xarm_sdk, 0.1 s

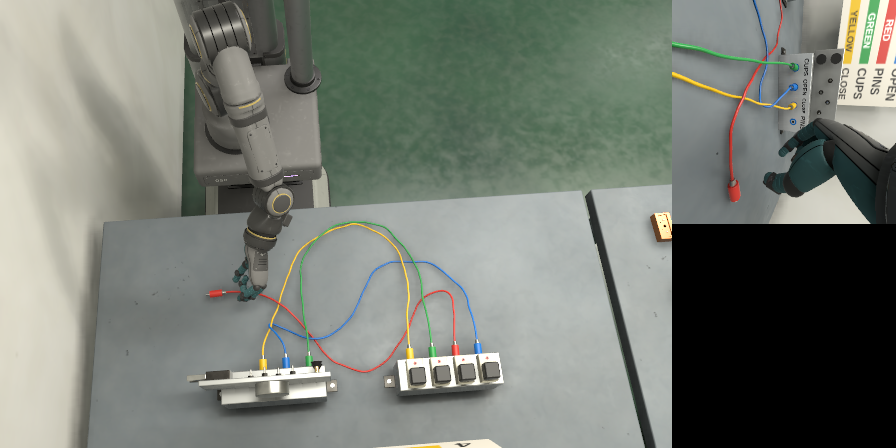R 454 3 75, 16 -65 -74, 97 23 1, 16, tips 13 20 104, 12 60 106, 5 36 62. Base. Camera 814 174 1282, -37 3 -93, 7 100 0
arm.set_servo_cartesian([454.2, 3.0, 74.6, 179.3, 42.0, 102.9])
arm.set_gripper_position(168)
arm.move_thumb(13.4, 19.6, 104.0)
arm.move_index(12.4, 60.2, 105.7)
arm.move_middle(5.2, 36.1, 61.9)
base.move(0.0, 0.0, 0.0)

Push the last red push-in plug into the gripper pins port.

arm.set_servo_cartesian([440.4, -15.3, 54.3, 180.1, 41.3, 94.4])
arm.set_gripper_position(164)
arm.move_thumb(13.2, 19.7, 104.0)
arm.move_index(12.3, 59.9, 105.6)
arm.move_middle(5.6, 36.6, 62.5)
base.move(0.1, -0.2, 0.0)
